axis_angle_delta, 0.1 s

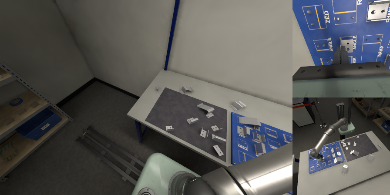R 535 -520 66, 0 0 -100, -100 1 0, 1. Base. Camera 0 186 661, 56 30 -77, 47 -88 0

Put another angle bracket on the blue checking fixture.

position: 0.0 0.1 -1.0; gripper: 0.0
base: 0.0 0.0 0.0
